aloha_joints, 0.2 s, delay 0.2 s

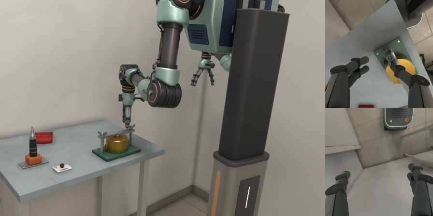R joints 27 13 88 13 -115 -91, 538 -320 1103, 0 0 -100, 0 100 0, 126, tips 0 -75 146, 12 74 147, -12 74 147. L joints -14 7 114 8 -96 -18, 354 258 969, 6 -3 -100, -93 37 -7, 46, tips 0 33 146, 12 -30 147, -12 -30 146. Torso joints 945. Base. Camera -773 777 1380, 82 -51 -26, -51 -86 8
[-0.243, 0.124, 1.991, 0.146, -1.682, -0.320, 0.37, 0.000, 0.033, 0.146, 0.012, -0.030, 0.147, -0.012, -0.030, 0.146, 0.473, 0.229, 1.537, 0.226, -2.011, -1.580, 1.00, 0.000, -0.075, 0.146, 0.012, 0.074, 0.147, -0.012, 0.074, 0.147, 0.945, 0.000, 0.000, 0.000]

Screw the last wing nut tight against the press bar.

[-0.197, 0.002, 1.958, 0.028, -1.696, -0.340, 0.35, 0.000, 0.031, 0.145, 0.012, -0.031, 0.146, -0.012, -0.030, 0.146, 0.471, 0.233, 1.538, 0.231, -2.010, -1.579, 1.00, 0.000, -0.075, 0.146, 0.012, 0.074, 0.147, -0.012, 0.074, 0.147, 0.945, 0.000, 0.000, 0.000]
